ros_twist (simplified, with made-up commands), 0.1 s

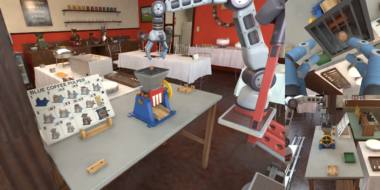R 768 306 385, 13 -6 -99, 49 87 1, 63, tips 18 -40 147, 18 39 147, -18 37 147, -18 -37 147. Base. Camera 108 1061 550, 67 -64 -38, -70 -71 -3

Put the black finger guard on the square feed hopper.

twist: {linear: {x: -0.118, y: -0.079, z: 0.101}, angular: {x: 0.00, y: 0.00, z: 0.00}}
gripper: {position: 0.083}
thumb: {thumb_x: 0.000, thumb_y: -0.028, thumb_z: 0.000}
index: {index_x: 0.000, index_y: 0.035, index_z: 0.000}
middle: {middle_x: 0.000, middle_y: 0.035, middle_z: 0.001}
ring: {ring_x: 0.000, ring_y: -0.035, ring_z: 0.000}
cmd_vel: {linear: {x: 0.000, y: 0.000}, angular: {z: 0.00}}
